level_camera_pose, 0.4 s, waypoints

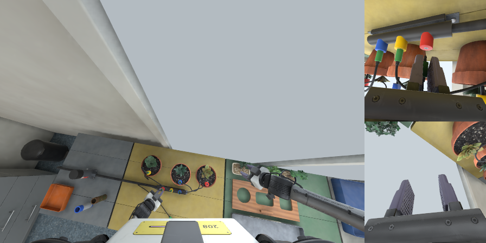R 357 721 -13, -27 91 32, -76 0 -64, 44. L -148 924 -144, 38 81 45, -76 0 65, 12. Base. Head 0 69. Camera 1023, 0 93 36, 100 0 0
R589680247473591532424500436044 L463731214538581545424500565012 B500500500 E500500

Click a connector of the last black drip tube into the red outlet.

L463735214538581545424500565000
